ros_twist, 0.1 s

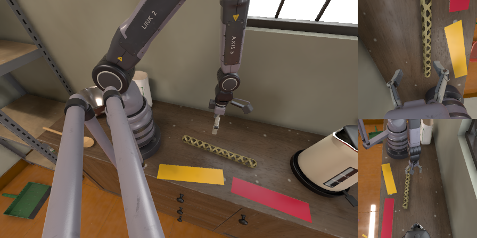R 291 -137 132, 0 0 -100, -61 -79 0, 71. Camera 12 -427 566, 27 62 -73, 92 -40 0

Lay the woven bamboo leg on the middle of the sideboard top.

twist: {linear: {x: -0.002, y: -0.180, z: -0.110}, angular: {x: 0.01, y: 0.00, z: -0.59}}
gripper: {position: 0.071}
